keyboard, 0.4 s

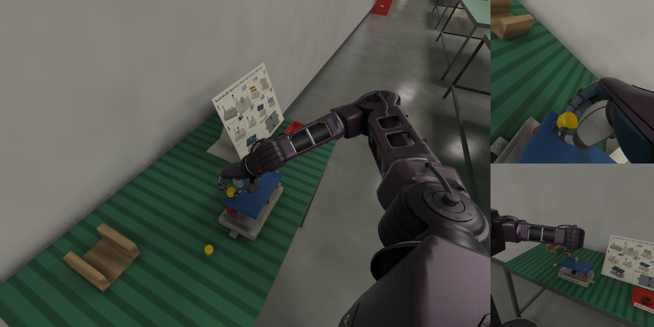R -12 546 450, 0 100 0, -88 0 48, 18, tips 13 25 104, 20 55 105, 5 56 105, -9 35 47, -18 35 42. Base. Camera 1493, 4 69 72, 100 -5 0

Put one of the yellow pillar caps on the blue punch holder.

> f10 s1 x16 thumb 0 2 0 index 0 -1 0 middle 0 -1 0
